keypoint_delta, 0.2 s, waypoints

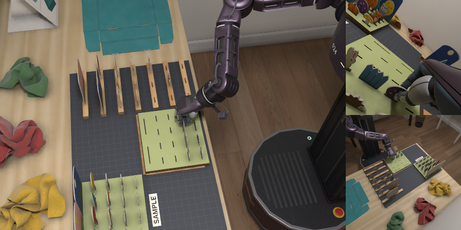R 34 1149 742, -12 99 -2, -99 -12 -6, 0, tips 12 34 105, 13 46 106, 6 37 58, -9 34 51, -18 34 46. Base. Camera 1206, 0 83 56, 100 0 0

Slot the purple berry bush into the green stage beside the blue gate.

R500501500504500500495499499t500495500i500505500m500500501r500500500l500500500 B500500500
